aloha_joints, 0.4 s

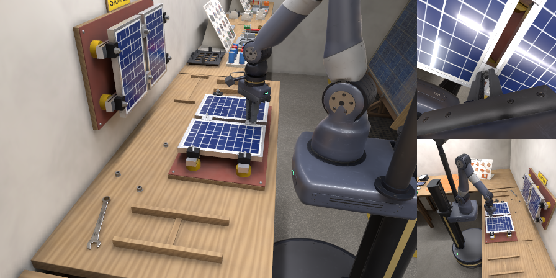R joints 25 21 121 0 38 110, 320 -120 93, 1 0 -100, 70 -72 0, 12. Torso joints 533. Base. Camera 258 873 604, 17 -84 -52, -98 -21 1
[0.439, 0.360, 2.115, 0.009, 0.661, 1.925, 0.11, 0.533, 0.000, 0.000, 0.000]

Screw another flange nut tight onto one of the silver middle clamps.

[0.439, 0.362, 2.114, 0.002, 0.664, 2.506, 0.00, 0.533, 0.000, 0.000, 0.000]
